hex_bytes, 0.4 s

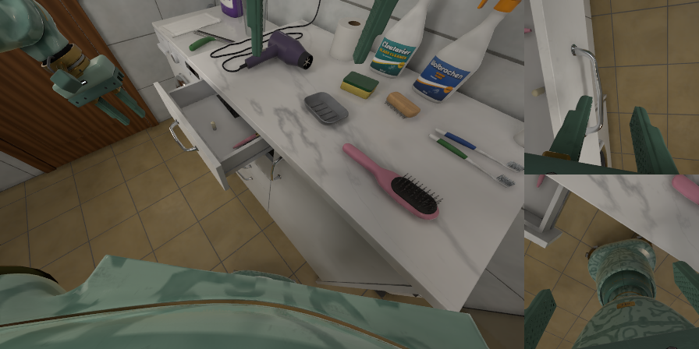R 54 98 233, 0 100 0, 99 0 -14, 110. L -335 308 359, 27 96 4, -91 26 -31, 37. Camera 1264, 0 86 51, 100 0 0

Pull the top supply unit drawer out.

80080080080080080000066B8AEBDF99C7D0546AA2
